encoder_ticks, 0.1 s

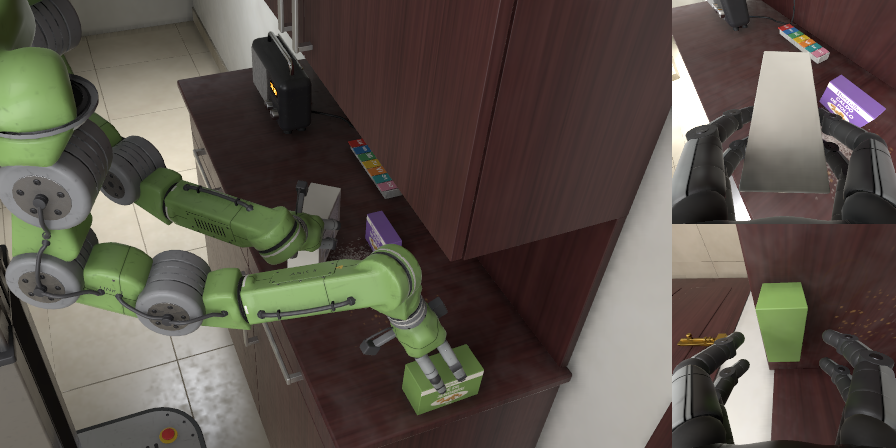R joints 24 -14 74 47 159 101 35, 577 -366 993, 42 1 -91, -2 100 0, 87, tips 18 -52 147, 18 51 147, -18 51 147, -18 -51 147. L joints -51 -2 60 37 80 132 -43, 492 -2 995, 47 63 -62, 81 -59 0, 58, tips 18 38 146, 18 -36 146, -18 -36 146, -18 38 146. Torso joints 801. Camera 132 -980 1942, 29 69 -67, 93 -37 3
2315,1883,2889,2584,3858,3193,2451,87,18,-52,147,18,51,147,-18,51,147,-18,-51,147,1471,2021,2732,2474,2959,3547,1558,58,18,38,146,18,-36,146,-18,-36,146,-18,38,146,801

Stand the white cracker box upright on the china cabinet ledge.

2315,1883,2888,2584,3858,3192,2451,87,18,-52,147,18,52,147,-18,52,147,-18,-52,147,1439,1970,2747,2532,3002,3470,1541,43,18,23,143,18,-12,141,-18,-12,140,-18,14,141,801
